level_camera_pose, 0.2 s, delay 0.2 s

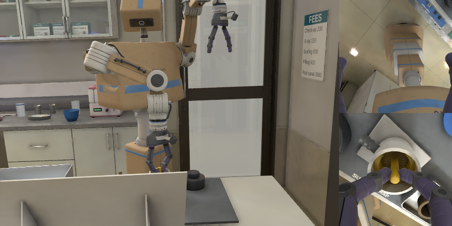R -49 402 969, -1 100 0, -77 -1 -63, 6, tips 0 -12 145, 0 10 146. L 215 2 1294, 1 100 -2, -71 0 -71, 126, tips 0 75 146, 0 -74 147. Base. Camera 496, -1 20 98, 100 3 0
R488600492499600500423499437006t500500500i500500500 L554500573501600498429500429126t500500500i500500500 B500500500

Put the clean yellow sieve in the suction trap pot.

R488600492499600500420499440011t500497500i500503500
